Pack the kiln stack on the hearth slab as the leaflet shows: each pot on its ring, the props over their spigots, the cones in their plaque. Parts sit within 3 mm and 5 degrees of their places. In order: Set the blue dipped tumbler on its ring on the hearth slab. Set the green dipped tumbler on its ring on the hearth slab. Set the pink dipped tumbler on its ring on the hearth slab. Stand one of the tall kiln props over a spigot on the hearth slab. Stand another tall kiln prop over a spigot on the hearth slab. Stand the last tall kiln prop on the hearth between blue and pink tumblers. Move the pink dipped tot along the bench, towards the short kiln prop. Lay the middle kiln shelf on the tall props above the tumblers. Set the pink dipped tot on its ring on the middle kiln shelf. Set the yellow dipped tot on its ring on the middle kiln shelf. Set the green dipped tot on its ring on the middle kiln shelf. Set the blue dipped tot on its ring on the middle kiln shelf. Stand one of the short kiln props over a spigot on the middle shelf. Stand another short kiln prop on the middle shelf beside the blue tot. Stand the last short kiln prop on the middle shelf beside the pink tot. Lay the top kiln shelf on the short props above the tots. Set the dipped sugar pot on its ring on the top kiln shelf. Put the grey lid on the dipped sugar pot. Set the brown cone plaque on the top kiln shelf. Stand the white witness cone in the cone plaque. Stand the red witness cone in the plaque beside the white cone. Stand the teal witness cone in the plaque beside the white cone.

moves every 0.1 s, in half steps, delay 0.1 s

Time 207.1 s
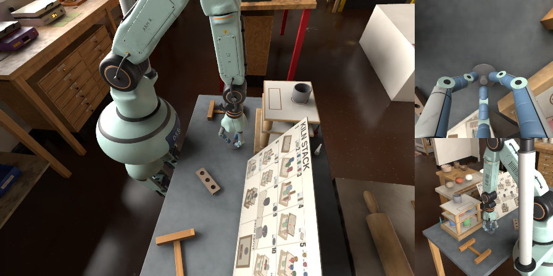C550 R515667387500600500600500500021t500481647i516509647m483509647e496520390

Rt500505500i495497500m505498500
Rt500505500i495497500m505497500
R500500500t500505500i495497500m505497500
Rt500502499i497498498m503499498
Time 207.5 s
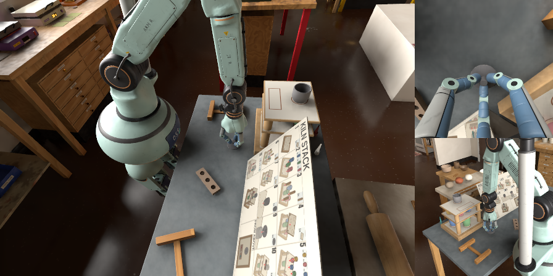C550 R515667387500600500600500500012t500486647i512507648m487507648e496520390

Rt500505497i493496495m507496495
Rt500508495i489494493m511494493
Rt500509495i488493493m512493493
R500496500t500508496
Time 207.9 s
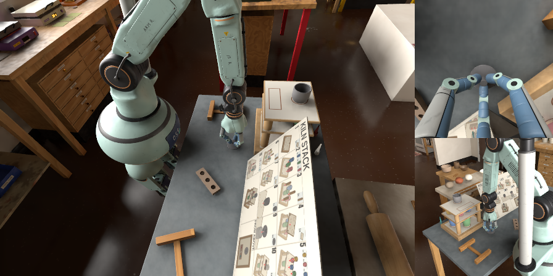C550 R515667387500600500600500500010t500487646i511506646m488507646e496520390

R500480500
R503460500i489494494
R510438501
R517420502
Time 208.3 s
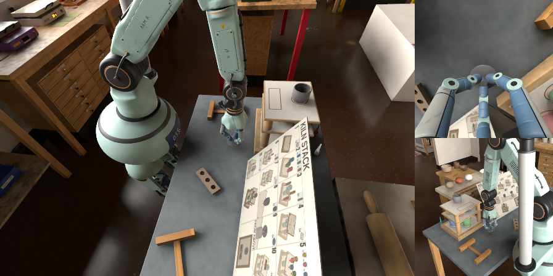C550 R516659387500600500600500500010t500487646i511506646m488507646e489514391

R523408505
R528398505
R531396505
R531398505
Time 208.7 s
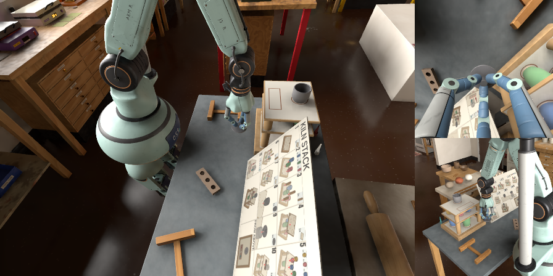C550 R521637388500600500600500500010t500487646i511506646m488507646e474502395

R534398505
R541398506
R558414508
R578430513
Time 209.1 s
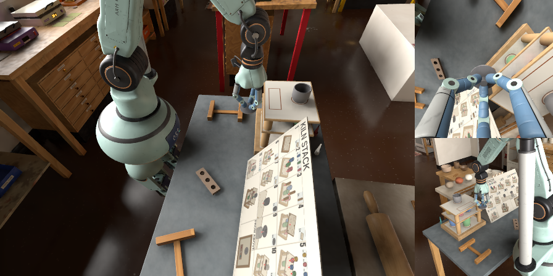C550 R530616390500600500600500500010t500487646i511506646m488507646e464498397

R592444516
R598452515
R601456515
R599460514
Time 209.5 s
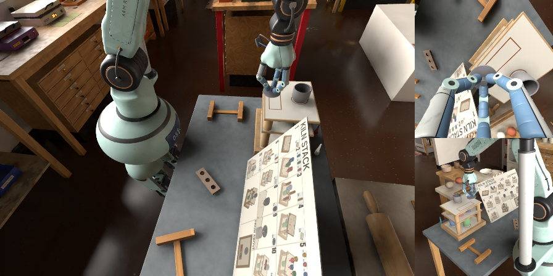C550 R551604393499600500600501500010t500487646i511506646m488507646e474503398

R598474515
R591494514
R572510510
R550520508
